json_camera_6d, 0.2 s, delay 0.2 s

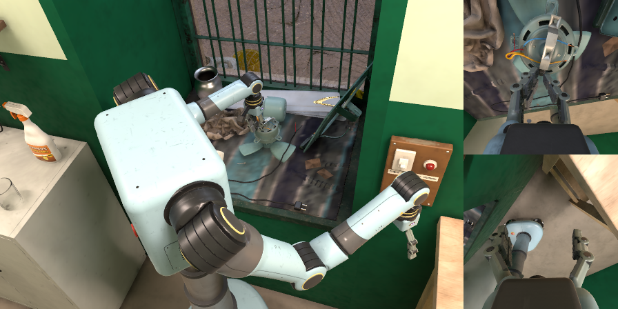R 455 235 1201, 12 67 73, 43 63 -65, 104. L 102 -103 1721, 13 66 74, 80 37 -48, 10. Camera 1342, -12 -67 -73
{"right": {"position": [0.455, 0.235, 1.201], "rotation": [0.897, -0.391, 0.207, 0.425, 0.632, -0.648], "gripper": 0.104}, "left": {"position": [0.102, -0.103, 1.721], "rotation": [0.587, -0.651, 0.481, 0.798, 0.367, -0.478], "gripper": 0.010}}

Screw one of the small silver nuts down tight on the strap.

{"right": {"position": [0.455, 0.235, 1.201], "rotation": [0.897, -0.391, 0.207, 0.425, 0.632, -0.648], "gripper": 0.104}, "left": {"position": [0.106, -0.102, 1.720], "rotation": [0.122, -0.745, 0.656, 0.984, 0.005, -0.178], "gripper": 0.016}}
